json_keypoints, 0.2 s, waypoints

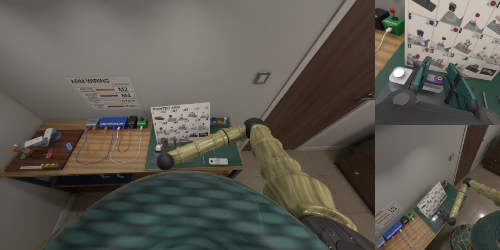R 533 146 146, 79 8 -61, 10 -100 0, 39. Head 4 52. Camera 125 5 884, 61 4 -79, 7 -100 0
{"arm": {"points": [438.8, 136.3, 218.9, 530.6, 175.0, 145.8, 536.4, 116.6, 145.7]}, "head": [0.067, 0.916]}

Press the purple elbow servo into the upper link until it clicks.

{"arm": {"points": [439.8, 136.1, 216.9, 531.0, 171.0, 143.0, 536.3, 122.1, 142.8]}, "head": [0.069, 0.915]}
